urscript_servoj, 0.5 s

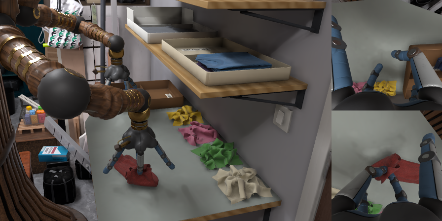R joints 64 84 -119 122 68 -69 -23, 514 -299 869, 0 1 -100, 7 100 1, 2, tips 0 -9 179, 125 0 173, -1 13 180, -124 0 174. L joints 68 77 -107 133 69 -87 22, 479 261 944, 0 0 -100, -71 71 0, 44, tips 0 31 179, 145 0 159, 0 -32 179, -146 0 157. Torso joints 400. Camera 379 -1275 1552, 21 89 -41, 98 -22 3
servoj([1.1246, 1.4644, -2.0723, 2.1361, 1.1897, -1.2089, -0.3957]) # right
rq_move(252) # right
set_thumb([0.000, -0.009, 0.179]) # right
set_index([0.125, 0.000, 0.173]) # right
set_middle([-0.001, 0.013, 0.180]) # right
set_ring([-0.124, 0.000, 0.174]) # right
servoj([1.1840, 1.3403, -1.8615, 2.3138, 1.2047, -1.5149, 0.3865]) # left
rq_move(198) # left
set_thumb([0.000, 0.031, 0.179]) # left
set_index([0.145, 0.000, 0.159]) # left
set_middle([0.000, -0.032, 0.179]) # left
set_ring([-0.146, 0.000, 0.157]) # left
set_torso([0.400])

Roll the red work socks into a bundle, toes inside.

servoj([0.8704, 1.4915, -2.1195, 2.1436, 1.1031, -1.4111, -0.2674]) # right
rq_move(255) # right
set_thumb([0.000, 0.021, 0.158]) # right
set_index([0.129, 0.000, 0.171]) # right
set_middle([0.000, -0.031, 0.145]) # right
set_ring([-0.129, 0.000, 0.171]) # right
servoj([1.1855, 1.3389, -1.8640, 2.3137, 1.2020, -1.5130, 0.3856]) # left
set_index([0.147, 0.000, 0.157]) # left
set_ring([-0.147, 0.000, 0.157]) # left
set_torso([0.401])
